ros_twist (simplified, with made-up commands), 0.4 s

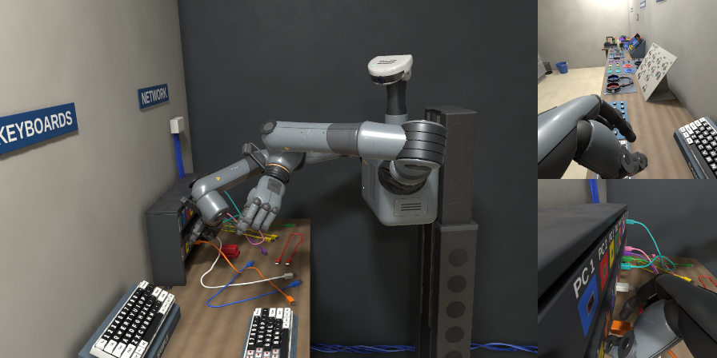R 677 -32 110, 50 -20 -84, -34 -94 2, 16, tips 28 22 122, 25 66 124, 6 44 75, -13 40 67. L 505 380 292, 55 6 -84, 10 -100 0, 9, tips 25 -28 124, 25 -64 125, 6 -43 75, -13 -40 67. Base. Camera 449 1425 674, -1 -97 -25, -100 2 -5

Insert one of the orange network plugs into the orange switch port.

right_twist: {linear: {x: -0.002, y: 0.002, z: 0.000}, angular: {x: 0.00, y: 0.00, z: 0.00}}
right_gripper: {position: 0.021}
right_thumb: {thumb_x: -0.029, thumb_y: 0.004, thumb_z: 0.006}
right_index: {index_x: 0.000, index_y: 0.000, index_z: 0.000}
right_middle: {middle_x: 0.000, middle_y: 0.000, middle_z: 0.000}
right_ring: {ring_x: 0.000, ring_y: 0.000, ring_z: 0.000}
left_twist: {linear: {x: -0.002, y: 0.002, z: 0.001}, angular: {x: 0.00, y: 0.00, z: 0.00}}
left_gripper: {position: 0.009}
left_thumb: {thumb_x: 0.000, thumb_y: 0.000, thumb_z: 0.000}
left_index: {index_x: 0.000, index_y: 0.000, index_z: 0.000}
left_middle: {middle_x: 0.000, middle_y: 0.000, middle_z: 0.000}
left_ring: {ring_x: 0.000, ring_y: 0.000, ring_z: 0.000}
cmd_vel: {linear: {x: 0.000, y: 0.000}, angular: {z: 0.000}}
